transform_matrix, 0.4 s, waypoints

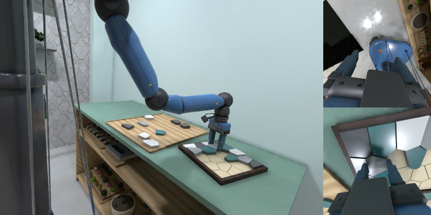R 172 -715 799, 0 0 -100, -91 -41 0, 49. L 321 225 817, 0 0 -100, 0 -100 0, 94. Base. Camera -563 -367 1133, 97 -8 -23, -6 -99 11
right matrix: 0.411 -0.912 -0.002 0.172 -0.912 -0.411 0.003 -0.715 -0.003 0.001 -1.000 0.799; gripper: 0.049
left matrix: 1.000 0.000 0.000 0.321 0.000 -1.000 0.000 0.225 0.000 0.000 -1.000 0.817; gripper: 0.094
base: 0.000 0.000 0.000

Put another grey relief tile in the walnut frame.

right matrix: 0.414 -0.910 -0.001 0.172 -0.910 -0.414 0.002 -0.715 -0.002 0.001 -1.000 0.798; gripper: 0.064
left matrix: 1.000 0.000 0.000 0.322 0.000 -1.000 0.000 0.225 0.000 0.000 -1.000 0.817
